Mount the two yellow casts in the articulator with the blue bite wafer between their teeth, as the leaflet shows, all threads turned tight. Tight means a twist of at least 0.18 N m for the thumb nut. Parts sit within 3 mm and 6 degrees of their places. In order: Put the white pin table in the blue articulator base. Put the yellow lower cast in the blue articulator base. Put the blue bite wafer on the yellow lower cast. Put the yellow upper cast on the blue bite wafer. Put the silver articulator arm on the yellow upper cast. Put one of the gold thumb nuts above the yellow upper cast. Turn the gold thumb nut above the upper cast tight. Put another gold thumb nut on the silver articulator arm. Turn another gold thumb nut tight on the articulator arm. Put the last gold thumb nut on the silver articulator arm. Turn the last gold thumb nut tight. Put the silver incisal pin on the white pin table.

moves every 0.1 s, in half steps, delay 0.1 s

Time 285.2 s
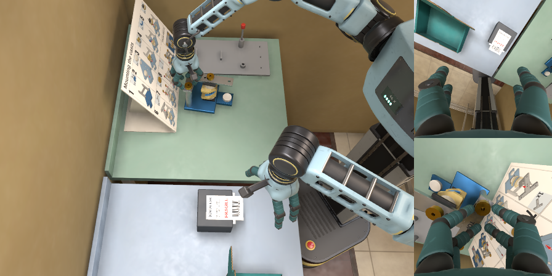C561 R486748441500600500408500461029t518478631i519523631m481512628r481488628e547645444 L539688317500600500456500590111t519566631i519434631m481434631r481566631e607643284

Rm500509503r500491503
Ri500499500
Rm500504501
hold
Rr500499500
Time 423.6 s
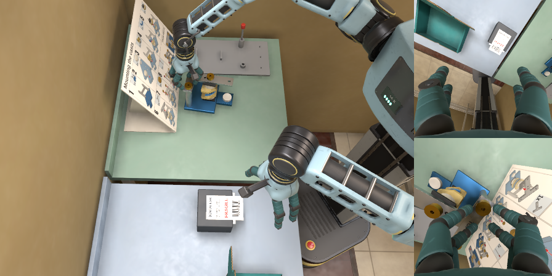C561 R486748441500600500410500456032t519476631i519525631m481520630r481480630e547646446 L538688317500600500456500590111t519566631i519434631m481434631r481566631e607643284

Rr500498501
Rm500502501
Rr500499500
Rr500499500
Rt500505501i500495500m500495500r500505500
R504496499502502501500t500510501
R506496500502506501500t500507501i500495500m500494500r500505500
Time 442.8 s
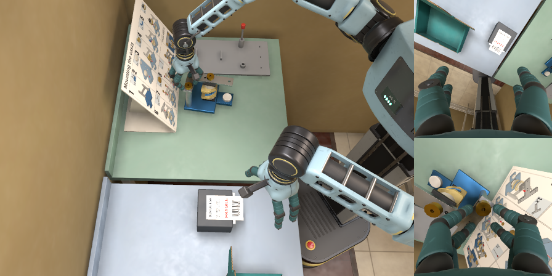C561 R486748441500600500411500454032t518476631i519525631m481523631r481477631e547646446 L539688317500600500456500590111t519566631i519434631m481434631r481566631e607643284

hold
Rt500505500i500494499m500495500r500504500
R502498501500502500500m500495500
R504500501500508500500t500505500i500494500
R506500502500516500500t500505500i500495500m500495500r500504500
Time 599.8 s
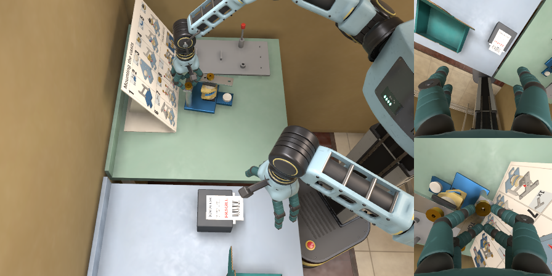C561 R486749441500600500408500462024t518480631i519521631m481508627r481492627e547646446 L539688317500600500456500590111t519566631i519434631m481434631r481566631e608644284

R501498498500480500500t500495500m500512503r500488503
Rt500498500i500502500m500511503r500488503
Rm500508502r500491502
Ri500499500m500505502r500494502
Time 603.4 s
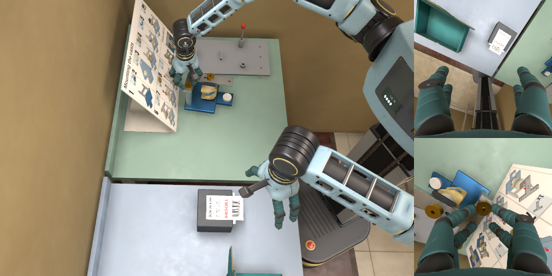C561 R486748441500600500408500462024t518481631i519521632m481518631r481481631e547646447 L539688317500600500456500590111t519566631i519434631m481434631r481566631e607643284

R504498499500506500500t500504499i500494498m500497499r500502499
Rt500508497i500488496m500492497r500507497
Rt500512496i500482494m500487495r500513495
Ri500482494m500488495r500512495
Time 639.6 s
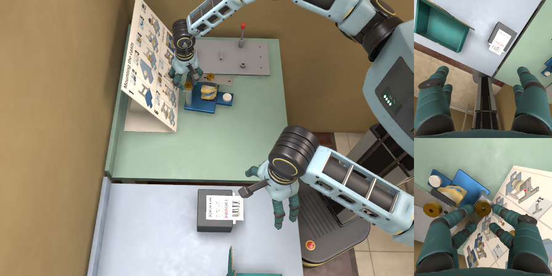C561 R486749441500600500411500454031t519476631i519523631m481521630r481479630e547647446 L539688317500600500456500590111t519566631i519434631m481434631r481566631e607643284

Rm500502501
Rt500505500i500495500m500497501r500504501
R504496499500502500500
R504496499500506500500t500505500i500495500m500495500r500505500
R506496500500516500500t500505500i500499500m500495500r500506500
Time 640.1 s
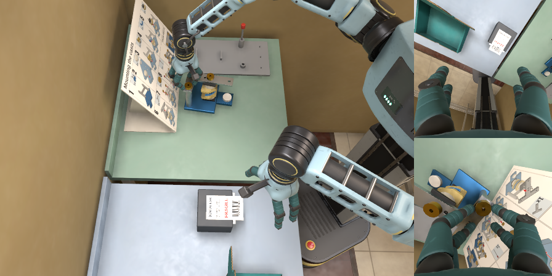C561 R486749441500600500411500455024t519480631i519521631m481520631r481480631e547647446 L538688317500600500456500590111t519566631i519434631m481434631r481566631e607643284

R508496500502524501500t500501500i500498500m500497500r500502500
R508496500501522502500t500504498i500492497m500494498r500506498
Rt500508497i500485495m500489496r500511496
R504498499500506500500t500511496i500481493m500486494r500515494
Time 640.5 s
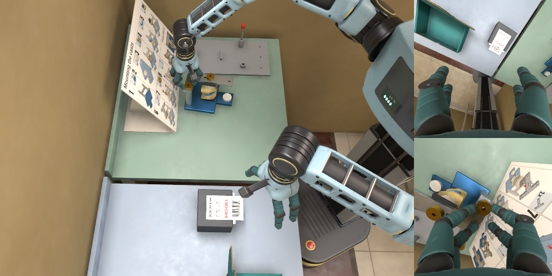C561 R486748442500600500406500465021t519482631i519520631m481515630r481485631e547645446 L539688317500600500456500590111t519566631i519434631m481434631r481566631e607643284

hold
Rt500511496i500482493m500492497r500508496
Rm500495498
hold
Rr500505498
hold
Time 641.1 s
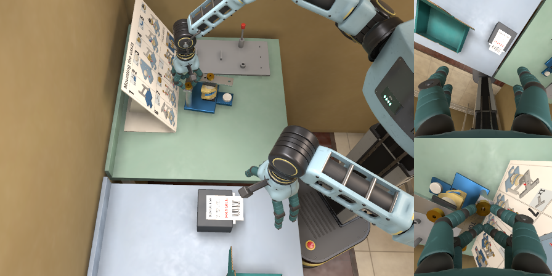C561 R486748442500600500406500467019t519483630i519518631m481507627r481494627e547646446 L538688317500600500456500590111t519566631i519434631m481434631r481566631e608643284

Rt500508497i500486495m500496498r500504498
R502496499500498500500t500503499i500495498m500499499r500501499
R502496499500494500500t500499500i500501500m500501500r500499500
R502496499500488500500t500497500i500503500m500503500r500497500e500510508
R502498499500484500500t500495500i500505500m500505500r500495500
R501498498499482502500t500494500i500506500m500511502r500488502
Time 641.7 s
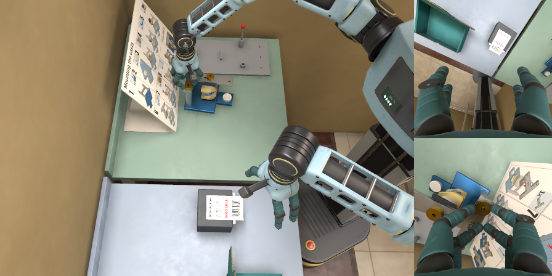C561 R486748441500600500407500463024t519480631i519521631m481509627r481492627e547646446 L539688317500600500456500590111t519566631i519434631m481434631r481566631e608643284

R501498498499482502500t500496500i500503500m500512503r500487503
Rt500499500i500501500m500511503r500489503
R503498497500494500500i500499500r500492502
Rm500504501
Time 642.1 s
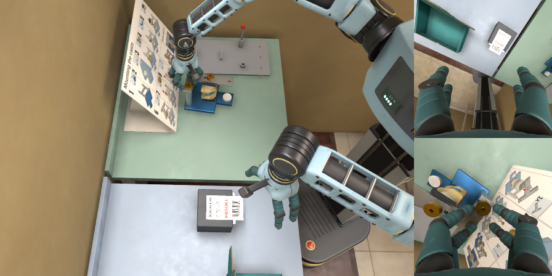C561 R485748441500600500411500454033t519476631i519525631m481520630r481480630e547647447 L539688317500600500456500590111t519566631i519434631m481434631r481566631e607643284

hold
Rm500502501
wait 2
R504496499500502500500t500509500i500495500m500495500r500504500
R504496499500506500500
R506498502500516500500t500504500i500495500m500494500r500504500
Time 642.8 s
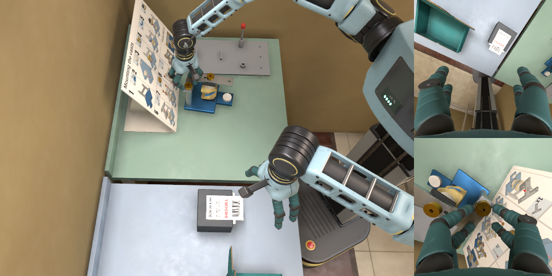C561 R486748441500600500411500455026t519480631i519522631m481522631r481478631e547647447 L539688317500600500456500590111t519566631i519434631m481434631r481566631e607643284

R506498502500522500500t500498500m500495500r500504500
R506498500500520500500i500499500m500495500r500504501
Rr500504500
Rt500503499i500495498m500497498r500502499
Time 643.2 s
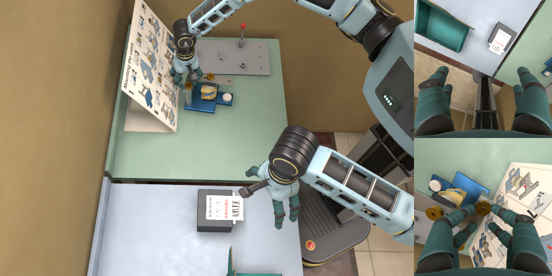C561 R486748441500600500407500465024t519480631i519520632m481516631r481483631e547646447 L538688317500600500456500590111t519566631i519434631m481434631r481566631e607643284

Rt500508498i500488497m500492497r500508497
Rt500512496i500483493m500486494r500513494
Ri500483494
Rt500511496i500482493m500490496r500509496
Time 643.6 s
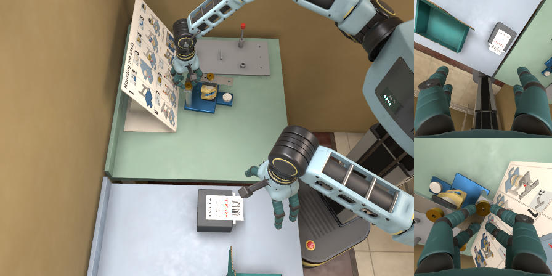C561 R486748441500600500406500465020t519482630i519519631m481507628r481491628e547646447 L538688317500600500456500590111t519566631i519434631m481434631r481566631e608643284

Rt500508498i500486496m500496499r500504499
R502496499500498500500t500503500i500495499m500499500r500501500
R502496499500494500500t500499500i500501500m500502500r500498500
R502498499500488500500t500497500i500503500m500504500r500496500
R501498498500482500500t500495499i500505499m500506500r500494500
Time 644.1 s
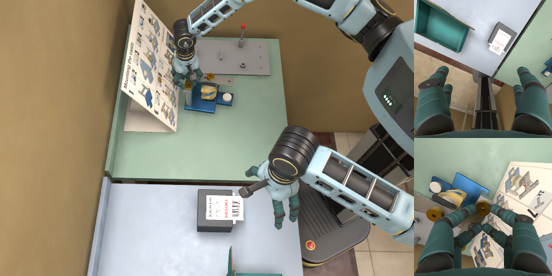C561 R486748441500600500407500463022t519481631i519520631m481506628r481491628e547646447 L539688317500600500456500590111t519566631i519434631m481434631r481566631e608643284

R501498498500480500500t500494500i500505499m500513502r500490502
R501498498500482500500t500497500i500503500m500513503r500489503
Ri500501500m500511503r500491503
Rm500507502r500493502
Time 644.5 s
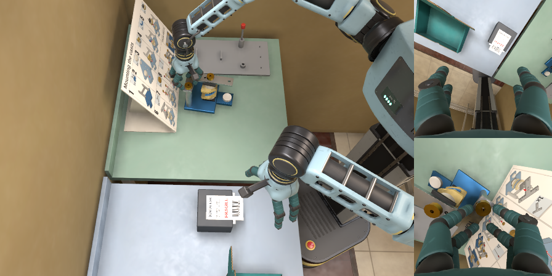C561 R486748441501600500411500453032t519476631i519525631m481518630r481482630e547647447 L538688317500600500456500590111t519566631i519434631m481434631r481566631e607643284

Rm500504501
hold
Rm500502500
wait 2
R504496499499502502500t500509500i500490500m500496500r500505500
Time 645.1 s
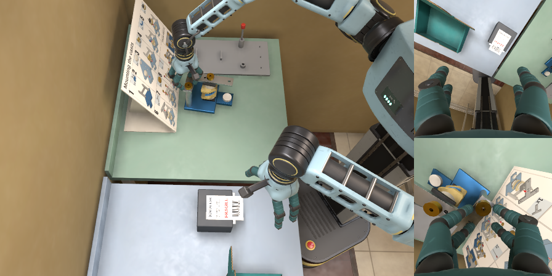C561 R485748441500600500412500453032t519476631i519525631m481524631r481477631e547647447 L539688317500600500456500590111t519566631i519434631m481434631r481566631e607643284

R504496499499506502500
R506498500499516502500t500504500i500495500
R508498500500524500500t500498500i500501500m500496500r500505500
R506498500502522501500m500496500r500504500
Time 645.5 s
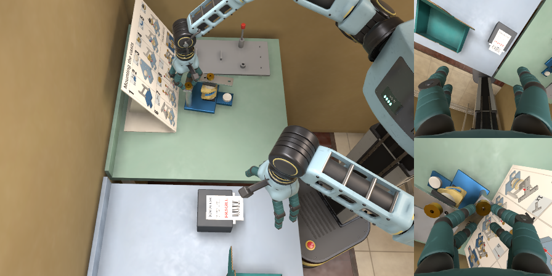C561 R486748441500600500409500460023t519481631i519521632m481520631r481482631e547646447 L539688317500600500456500590111t519566631i519434631m481434631r481566631e607643284

Rm500496500r500504500
R504498499t500502499i500495498m500498499r500502499
R504498499500502500500t500507498i500489496m500493497r500507497
Rt500504500i500495500m500498500r500501500
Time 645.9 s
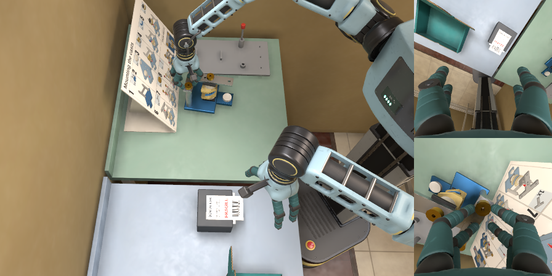C561 R486748441500600500406500465022t519481630i519519631m481515630r481486630e547646446 L538688317500600500456500590111t519566631i519434631m481434631r481566631e607643284

Rt499500500i500498499
Rt500503499i500492498m500496499r500504499
Rt500508497i500485495m500489496r500511496
Rt500510496i500483493m500487494r500514494
Rt500507498i500488496m500493497r500507497
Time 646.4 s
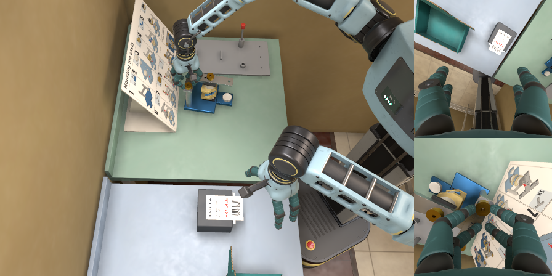C561 R486748441500600500406500465020t519482630i519518631m481507628r481494628e547646447 L538688317500600500456500590111t519566631i519434631m481434631r481566631e607643284

R504496499500498500500t500502500i500497499m500502501r500498501
R504496499500494500500t500498500i500502500m500507502r500493502
R502496499500488500500t500496500i500504500m500508502r500491502
R501498498500482500500t500495500i500505500m500509502r500491502
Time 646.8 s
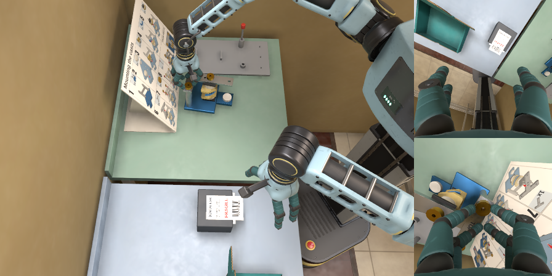C561 R486748441500600500407500464023t519481631i519520631m481510629r481491629e547646447 L539688317500600500456500590111t519566631i519434631m481434631r481566631e608643284

R501498498500480500500m500506501
R501498498500482500500t500499500i500502500m500508501r500492501
Rm500507501r500493501
Rt500500501m500506501r500493501
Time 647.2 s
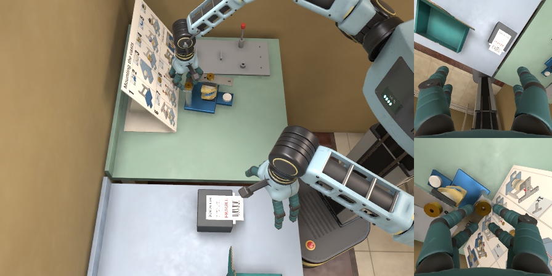C561 R485748441500600500412500453031t519477631i519524631m481520630r481481630e547647447 L539688317500600500456500590111t519566631i519434631m481434631r481566631e607643284

hold
hold
R504498499500502500500t500505500i500495500m500496500r500505500
R504498499500506500500t500506500r500505500
R506498500500516500500t500506500i500495500r500505500
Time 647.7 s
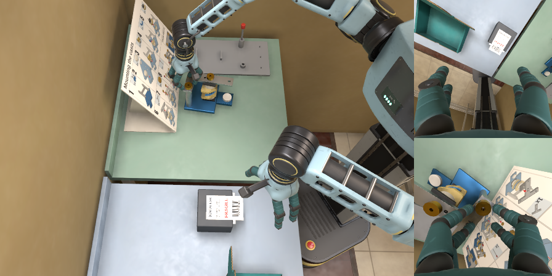C561 R486748441500600500412500453027t519479631i519522631m481521631r481479631e547647447 L539688317500600500456500590111t519566631i519434631m481434631r481566631e607643284

R508498500499524502500i500495500m500496500r500505500
R506498500499522502500t500500499i500500499m500496500
R506498500500514500500t500504499i500496499m500498500r500502499
Rt500508497i500490497m500493498r500507497
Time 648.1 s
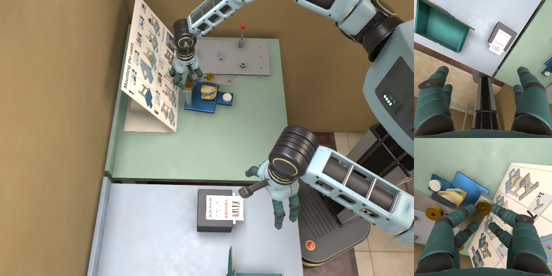C561 R486748441500600500407500464023t519481631i519521631m481517631r481484631e547646447 L539688317500600500456500590111t519566631i519434631m481434631r481566631e607643284

Rt500512496i500484495m500488495r500513495
Rt500512495i500483493m500487494r500513494
Rt500512496i500482494r500510496
Rm500495498
